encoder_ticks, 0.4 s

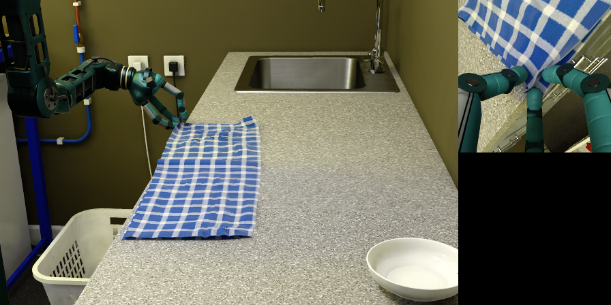R joints -33 -4 100 -81 -77 -98, 462 11 933, 50 -46 -74, -55 50 -67, 20, tips 0 -18 153, 16 9 153, -16 9 153. Torso joints 775. Camera -425 -1362 1432, 57 75 -34, 79 -62 -3
1668,2001,3180,1128,1176,938,20,0,-18,153,16,9,153,-16,9,153,775

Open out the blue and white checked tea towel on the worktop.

1752,2020,3258,1310,1195,788,20,0,-18,152,16,9,153,-16,9,153,775
